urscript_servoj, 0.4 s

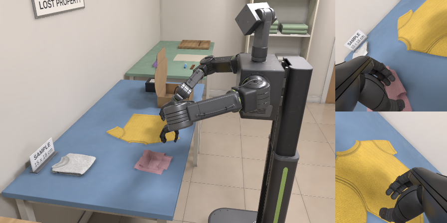R joints 71 51 -97 119 30 -73 89, 489 -172 88, 0 0 -100, 99 -13 0, 24, tips 12 21 104, 18 58 106, 4 58 105, -11 59 102, -23 60 92. L joints 82 29 -113 123 31 -81 108, 432 48 87, 0 0 -100, -100 0 0, 36, tips 12 -15 104, 17 -64 105, 4 -63 105, -10 -64 102, -23 -65 91. Torso joints 754. Base. Camera 216 1262 821, 17 -89 -42, -98 -18 -1
servoj([1.2327, 0.8883, -1.6856, 2.0761, 0.5317, -1.2804, 1.5458]) # right
rq_move(178) # right
set_thumb([0.012, 0.021, 0.104]) # right
set_index([0.018, 0.058, 0.106]) # right
set_middle([0.004, 0.058, 0.105]) # right
set_ring([-0.011, 0.059, 0.102]) # right
set_little([-0.023, 0.060, 0.092]) # right
servoj([1.4300, 0.5057, -1.9665, 2.1463, 0.5488, -1.4131, 1.8777]) # left
rq_move(142) # left
set_thumb([0.012, -0.015, 0.104]) # left
set_index([0.017, -0.064, 0.105]) # left
set_middle([0.004, -0.063, 0.105]) # left
set_ring([-0.010, -0.064, 0.102]) # left
set_little([-0.023, -0.065, 0.091]) # left
set_torso([0.754])
set_base([0.000, 0.000, 0.0000])

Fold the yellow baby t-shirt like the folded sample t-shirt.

servoj([1.2318, 0.8864, -1.6860, 2.0794, 0.5293, -1.2851, 1.5489]) # right
set_index([0.018, 0.058, 0.105]) # right
servoj([1.4300, 0.5092, -1.9675, 2.1500, 0.5465, -1.4130, 1.8787]) # left
set_index([0.017, -0.063, 0.105]) # left
set_base([0.014, -0.105, -0.0036])
